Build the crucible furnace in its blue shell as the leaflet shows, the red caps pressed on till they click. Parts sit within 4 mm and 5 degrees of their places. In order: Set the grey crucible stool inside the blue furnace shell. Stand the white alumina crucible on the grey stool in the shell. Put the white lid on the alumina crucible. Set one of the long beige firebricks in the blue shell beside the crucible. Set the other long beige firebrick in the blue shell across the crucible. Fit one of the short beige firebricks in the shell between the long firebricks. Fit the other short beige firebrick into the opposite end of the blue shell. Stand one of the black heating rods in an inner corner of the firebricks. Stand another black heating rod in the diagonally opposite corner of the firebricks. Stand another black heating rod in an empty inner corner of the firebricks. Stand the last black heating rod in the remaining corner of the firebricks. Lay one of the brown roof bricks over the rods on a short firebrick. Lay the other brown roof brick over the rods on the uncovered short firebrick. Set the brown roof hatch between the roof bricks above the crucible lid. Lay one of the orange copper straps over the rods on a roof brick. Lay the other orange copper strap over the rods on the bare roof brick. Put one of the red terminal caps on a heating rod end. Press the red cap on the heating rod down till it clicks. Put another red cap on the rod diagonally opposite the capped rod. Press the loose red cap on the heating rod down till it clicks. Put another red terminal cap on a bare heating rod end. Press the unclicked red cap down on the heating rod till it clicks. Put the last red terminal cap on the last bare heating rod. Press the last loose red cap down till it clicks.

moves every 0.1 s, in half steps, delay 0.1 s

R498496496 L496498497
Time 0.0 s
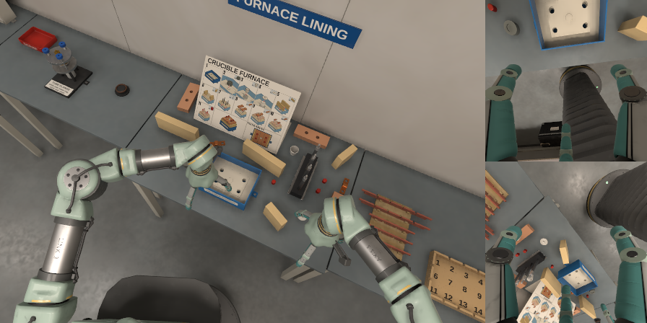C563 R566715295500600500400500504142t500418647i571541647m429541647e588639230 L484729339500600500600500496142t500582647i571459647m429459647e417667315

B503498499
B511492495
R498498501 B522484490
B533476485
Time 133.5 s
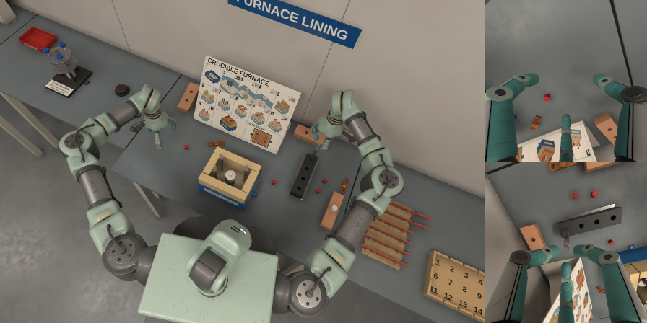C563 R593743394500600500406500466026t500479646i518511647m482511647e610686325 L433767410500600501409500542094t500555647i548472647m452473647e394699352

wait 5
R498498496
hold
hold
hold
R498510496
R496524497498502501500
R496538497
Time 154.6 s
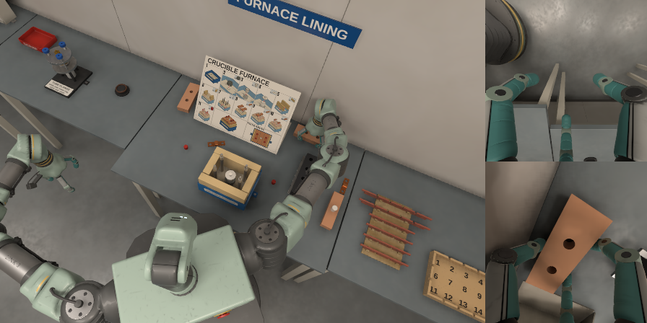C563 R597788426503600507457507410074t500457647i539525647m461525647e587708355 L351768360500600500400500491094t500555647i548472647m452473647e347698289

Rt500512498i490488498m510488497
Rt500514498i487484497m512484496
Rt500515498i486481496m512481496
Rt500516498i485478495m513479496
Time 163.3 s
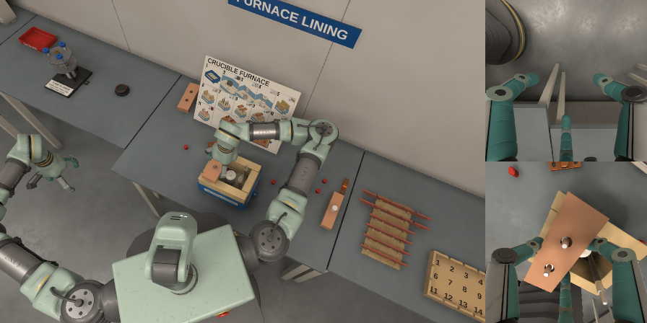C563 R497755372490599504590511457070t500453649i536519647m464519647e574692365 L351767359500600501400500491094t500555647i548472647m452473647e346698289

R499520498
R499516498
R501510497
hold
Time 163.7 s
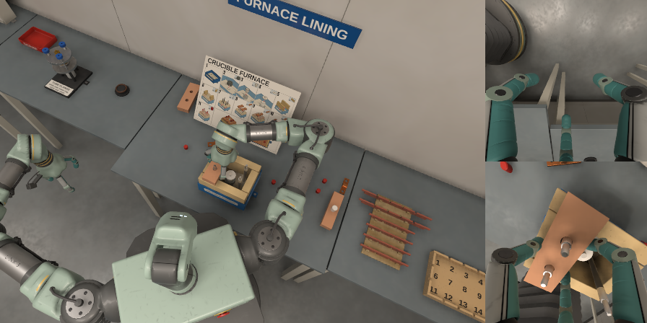C563 R497759373492600503590508458070t500453649i536519647m464519647e572693366 L351767359500600501400500491094t500555647i548472647m452473647e346698289

hold
hold
hold
R502498499499500498500t500511499i500501500m500501500 L502482499
Rt500501500i500500501m501500500 L502464499
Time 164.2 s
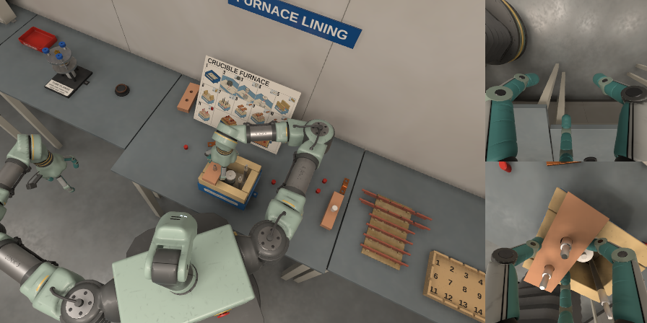C563 R497759373492600503590508458070t500453649i536519647m464519647e572694366 L351767359500600501400500491094t500555647i548472647m452473647e346698289

Rt500498500i501500500m499500500 L502438499
R501496497t500496500i503499500m497499500 L501426497
R501482497t500496500i504500500m496500500 L501424497
R499464498t500493499i510504499m490505499 L501438497
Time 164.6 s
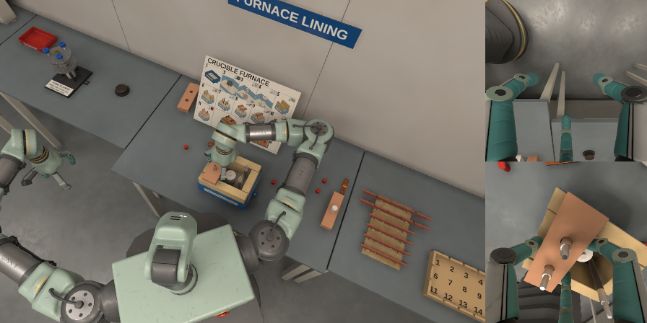C563 R497759373493600503590507458074t500450649i537521647m463521647e571694366 L351759360500600501400500491094t500555647i548472647m452473647e346695289

R499442498i509505499m490506499 L501458497
R499424498t500498498m494504499
R501412497t500502499i502503500m498502500
R502406499i500501500
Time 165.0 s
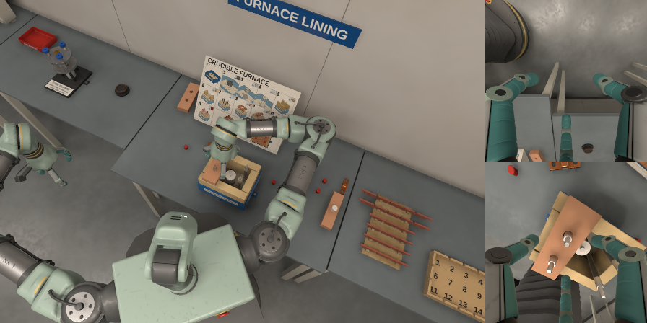C563 R497750373493600503590508458091t500445647i546526646m454526646e571690366 L351752360500600501400500491094t500555647i548472647m452473647e346690288

R502416499
R501432497
R501458497
hold
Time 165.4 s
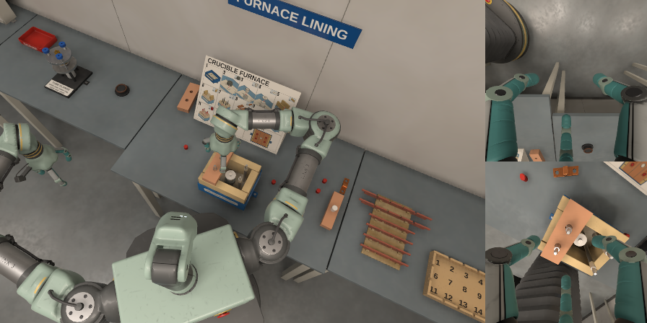C563 R497738373493600503590508458090t500447647i546526646m454527647e571682366 L350752359500600501400500491094t500555647i548472647m452473647e346690288

hold
hold
hold
B500501498
B501503492
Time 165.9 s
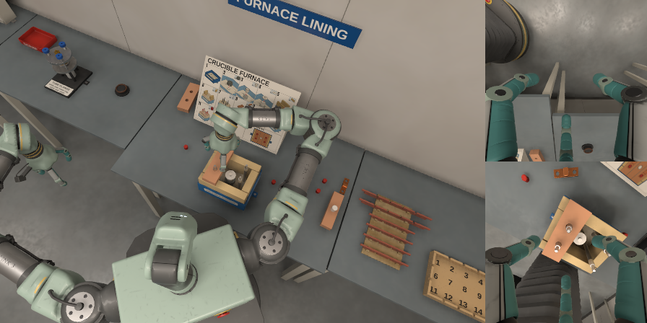C563 R497736373493600503590507458090t500447647i546526646m454526647e571681366 L350752360500600501400500491094t500555647i548472647m452473647e346690288

B502505483
B504508472
B505511463
L502498499 B507515454
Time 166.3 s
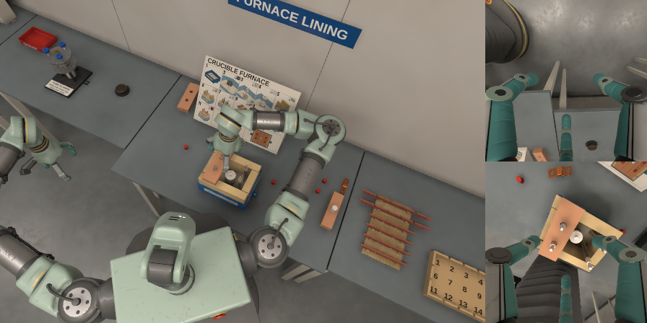C563 R501736372493600503588508453090t500447647i546526646m454526647e574681362 L354752367500600501400500496094t500555647i548472647m452473647e345690294

B508517446
B509519438
B510520432
B511522426
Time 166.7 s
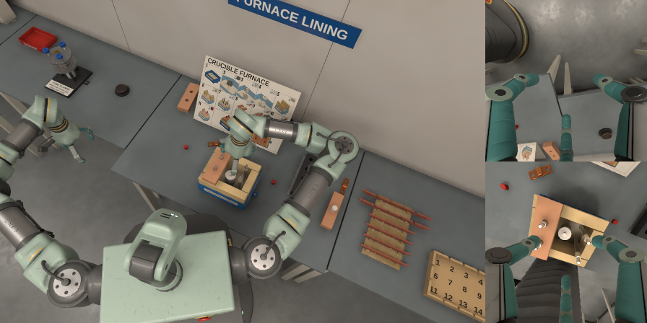C563 R511736368494600504579507439090t500447647i546526646m454526647e581681348 L365752387500600501401500512094t500555647i548472647m452473647e345690315

B512524421
B512525417
B513526415
B513526413
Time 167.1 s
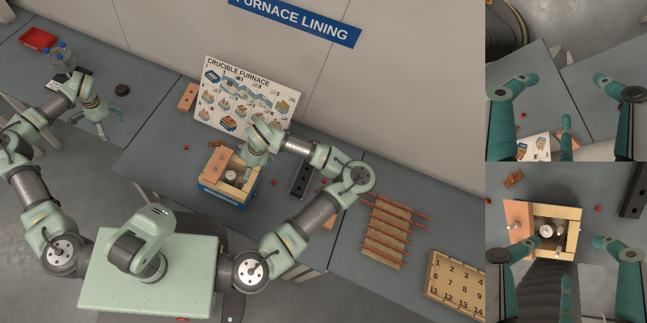C563 R525736361495600506563508423090t500447647i546526646m454526647e588681326 L387752412500600500406500534094t500555647i548472647m452473647e351690346

B513526413
B513526414
B513526416
B512525418
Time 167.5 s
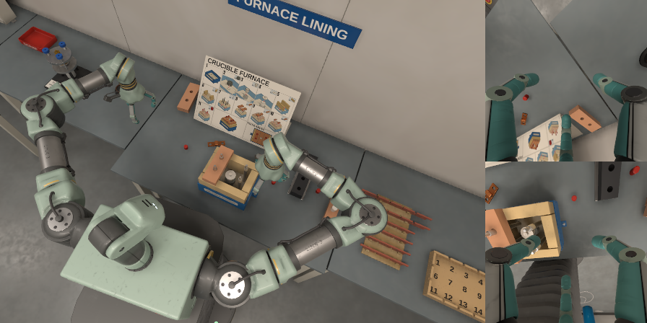C563 R537736349496600507543508410090t500447647i546526646m454526647e590681300 L416752432500600500417500556094t500555647i548472647m452473647e365690377

B511523422
B511521428
R500496496 B510520434
B509518441
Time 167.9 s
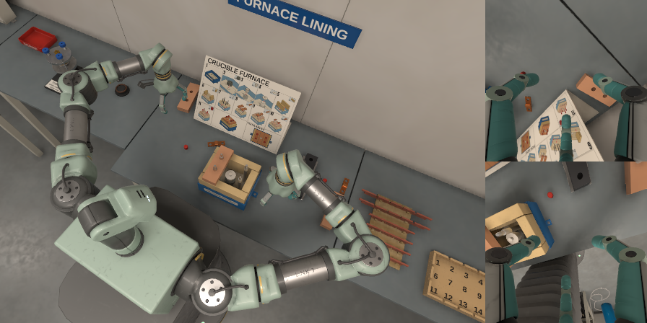C563 R545736337498600507522508403090t500447647i546526646m454526647e586681276 L445752444500600500431500573094t500555647i548472647m452473647e384690402

B507516448
B506513457
B504510466
B503507476
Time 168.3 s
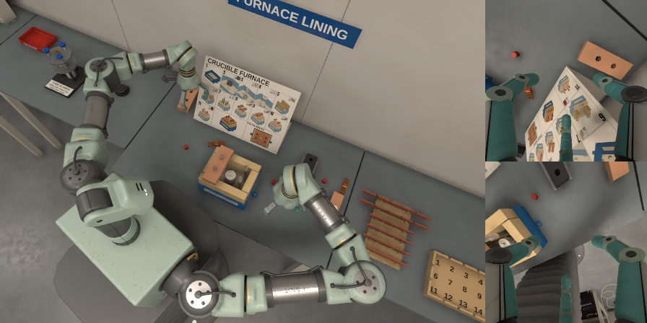C563 R549736328499600507508507401090t500447647i546526646m454526647e581681261 L465752448500600500442500582094t500555647i548472647m452473647e399690416

B502505485
hold
hold
hold
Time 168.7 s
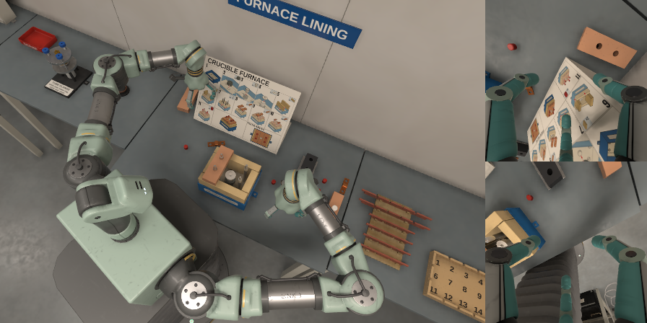C563 R550736326499600508505508400090t500447647i546526646m454526647e578681256 L470752449500600500445500584094t500555647i548472647m452473647e405690420

hold
hold
hold
R509488487t500505500i495497500m505497500 L499476498
R522478472497500499500t500511500i489494500m510494500 L499452498
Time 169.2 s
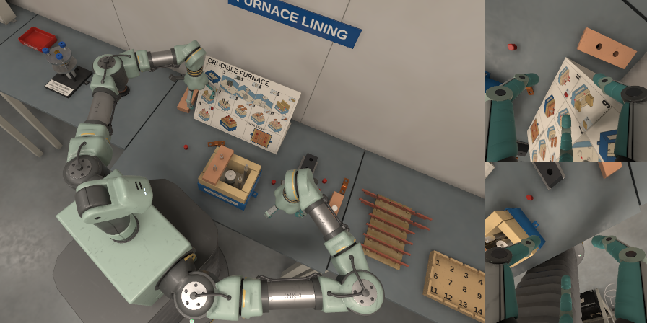C563 R550736325499600507505508400090t500447647i546526646m454526647e578681257 L470752449500600500445500584094t500555647i548472647m452473647e405690420

R546476447496500500500t500511500m510494500 L499416498
R564482425493500499500t500512500i490494500m510494500 L497390499
R577494415491500500500t500512500i490494500m511494500 L498370501
R578504412490500498500t500513500i490494500m511494500 L497360504
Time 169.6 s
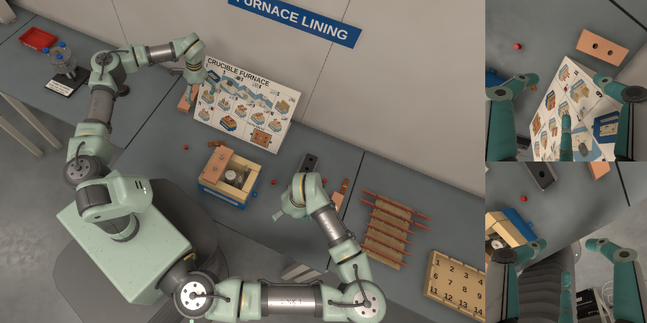C563 R555733319500600506505506400067t500459647i536521647m464521647e578679249 L470743449501600500445500584094t500555647i548472647m452473647e405685420

R563512428491500500500t500513500i490494500m511494500 L494358510500498500500
R546518447493500499500t500506500i494497500m505497500 L488364521500492500500
R526514470t500505500i496498500m505497500 L477392549499480498500
Rt500504499i496498499m505497499 L466424576501470497500
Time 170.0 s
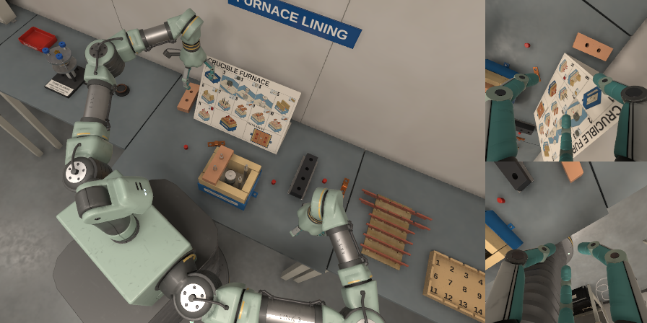C563 R567735307499600501505501400040t500474647i525514647m476514647e576680237 L469721451501600500444500583094t500555647i548472647m452473647e407672418

Rt500513495i486492494m515491494 L454460599500460496500
Rt500500499i498499500m501499500 L453486606502456495500
Rt500497501 L458526589502452495500
L468564564503452496500
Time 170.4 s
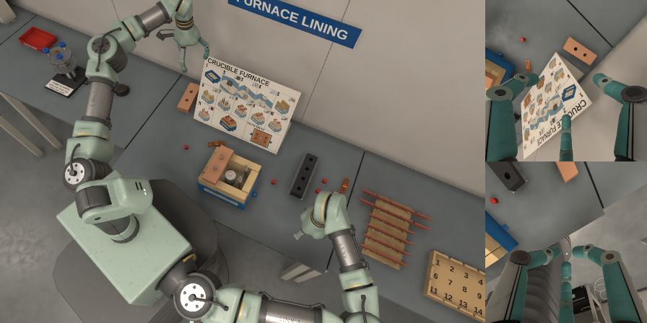C563 R568736305500600500505500400020t500482644i516509644m485508644e576681235 L464711464503600500430502571094t500555647i548472647m452473647e412667417

Rm497502501 L481596538503452496500
L486614522503452496500
L491624513503454496500
L493632508503458496500
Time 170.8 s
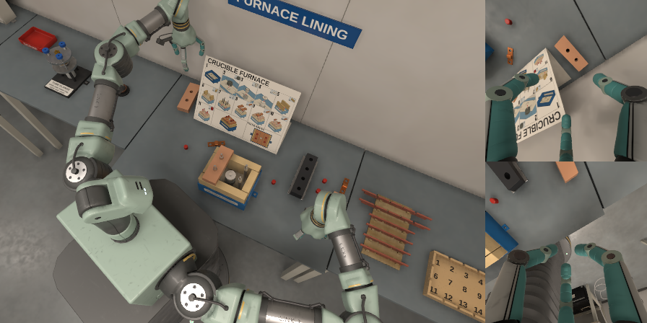C563 R568736305500600500505500400032t500476647i521512646m479512647e576681235 L460724473504600502414503550094t500555647i548472647m452473647e412675418

L494636505503470496500
L496638502501482497500
L496636500
L497636499502496499500
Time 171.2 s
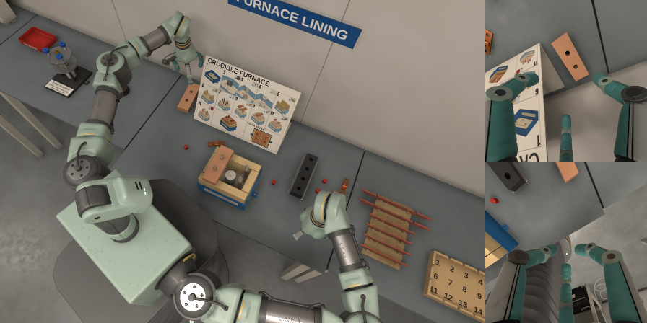C563 R568736305500600500505500400032t500476647i521512646m479512647e576681235 L459746475505600504406503533094t500555647i548472647m452473647e409688420

L497630499
L497624499
L497600499
L498576496
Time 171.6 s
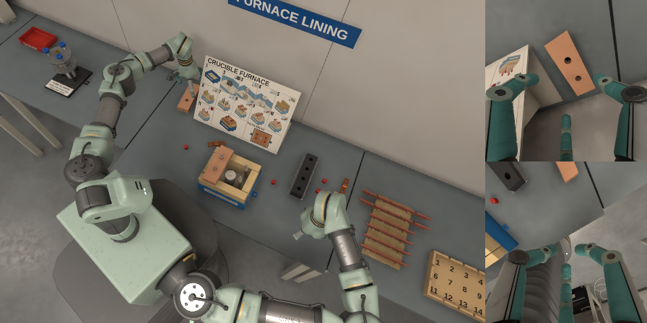C563 R568736306500600500505500400032t500476647i521512646m479512647e576681235 L459767475505600505405503531094t500555647i548472647m452473647e409700420

L498544496
hold
hold
hold
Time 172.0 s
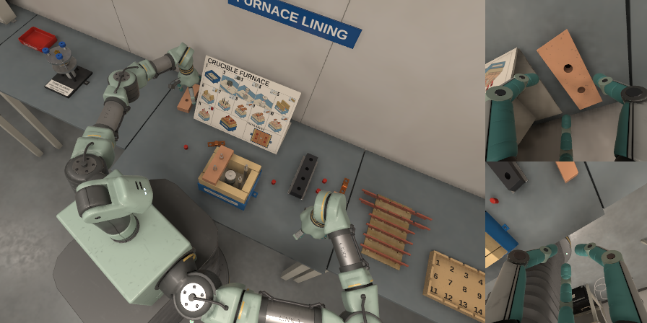C563 R568736306500600500505500400032t500476647i521512646m479512647e576681235 L459777475505600505405504532094t500555647i548472647m452473647e411706419

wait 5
L494512501
L489526501
L489542501498498501500
L491548500
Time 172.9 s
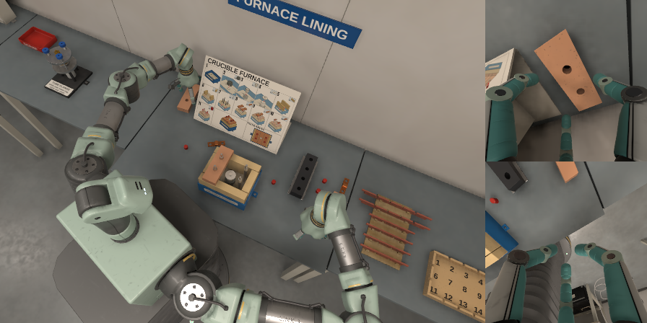C563 R568736305500600500505500400032t500476647i521512646m479512647e576681235 L458779476505600505405503531094t500555647i548472647m452473647e411707419

L496542500
L496534497
L498518496
hold
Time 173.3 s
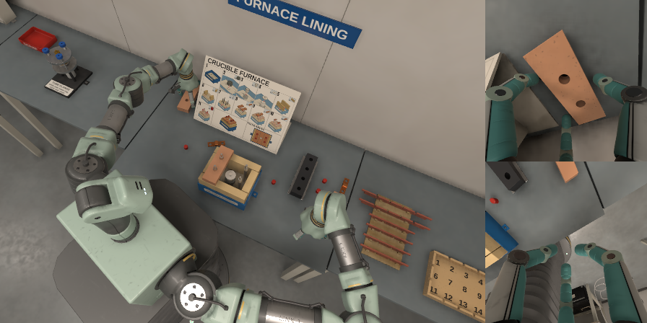C563 R568736306500600500505500400032t500476647i521512646m479512647e576681235 L458787476505600504405503531094t500555647i548472647m452473647e414711418

hold
L498498496
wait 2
Lt500486500i488507500m512507500
hold
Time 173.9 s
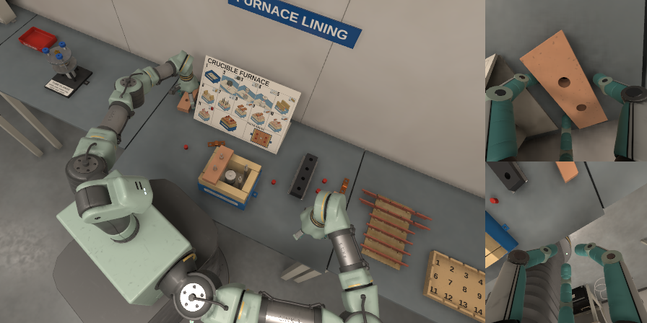C563 R568736305500600500505500400032t500476647i521512646m479512647e576681235 L458788476505600504405503531094t500555647i548472647m452473647e414712418

hold
Lt500492499i494504500m506503500
Lt500489498i493506499m508505499
Lt500485496i491508498m510508498
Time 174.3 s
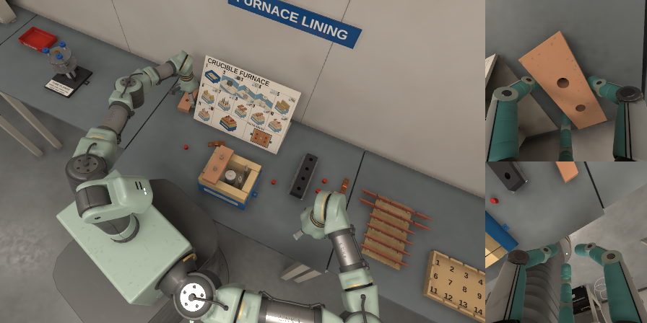C563 R568736305500600500505500400032t500476647i521512646m479512647e576681235 L458788476505600504405503531074t500545647i538477647m461477647e414712418

Lt500483495i490511497m511510497
Lt500481495i489513497m511512497
Lt500479495i489515496m510515496
Lt500478495i489517496m509517496
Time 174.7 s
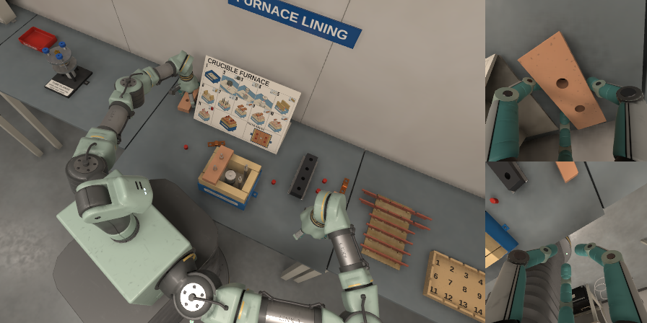C563 R568736306500600500505500400032t500476647i521512646m479512647e576681235 L458788476505600504405503531069t500543646i536477647m465477647e414712418

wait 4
L498494496
hold
hold
L498494496
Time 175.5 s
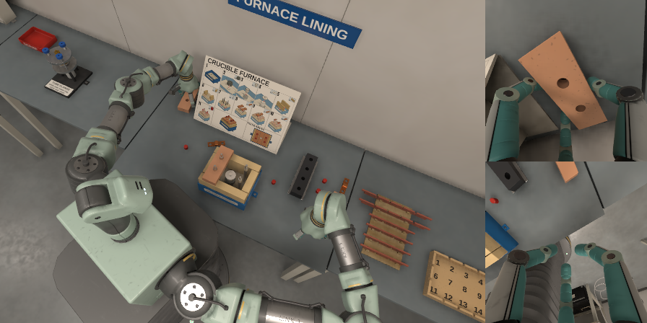C563 R568736306500600500505500400032t500476647i521512646m479512647e576681235 L458788476505600504405503531069t500544647i535478646m465478646e414712418

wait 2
L498476496
L498452496
L498418496
L498392496
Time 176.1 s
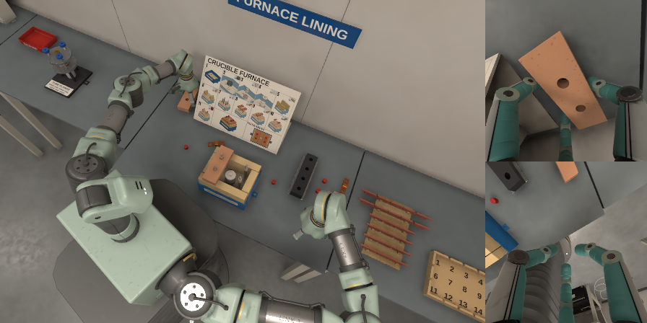C563 R568736306500600500505500400032t500476647i521512646m479512647e576681235 L458786476505600504405503531069t500544647i535478646m465478646e413710418

L498370496
L498356496
L499352494500506500500
L499352494500512500500
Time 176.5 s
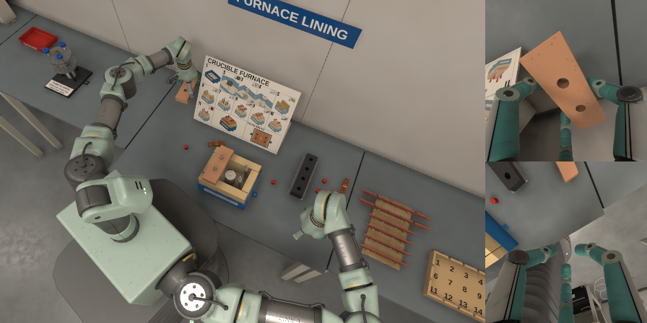C563 R568736306500600500505500400032t500476647i521512646m479512647e576681235 L458768476505600504405503531069t500544647i535478646m465478646e409700420

L501358493500526500500
L499364494500536500500
L501374493500546500500
L501382493500548500500
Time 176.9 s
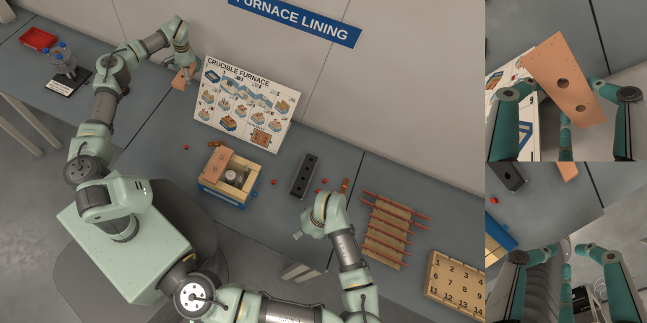C563 R568736306500600500505500400032t500476647i521512646m479512647e576681235 L458745476506600504409504541069t500544647i535478646m465478646e407688420

L501390493500550500500
L501396493500550500500
L500402491500552500500
L502406490500552500500
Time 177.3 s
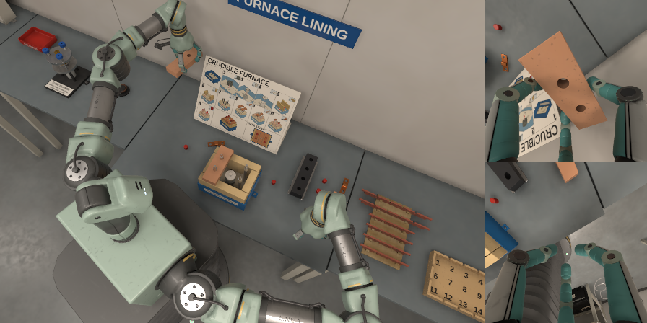C563 R568736306500600500505500400032t500476647i521512646m479512647e576681235 L458728475507600502423504564069t500544647i535478646m465478646e410677419

L503408488501552502500
L504410485501550502500
L505414482503550501500
L508420476502550499500
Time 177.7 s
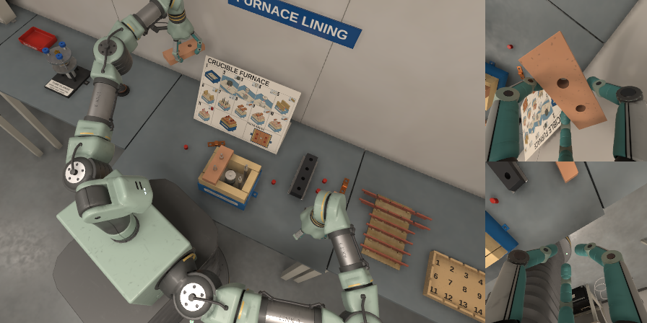C563 R568736306500600500505500400032t500476647i521512646m479512647e576681235 L459713474506600500444503583069t500544647i535478646m465478646e415668417

L514440460502552499500
L522462445500552500500
L525482432500552500500
L528492429500550500500
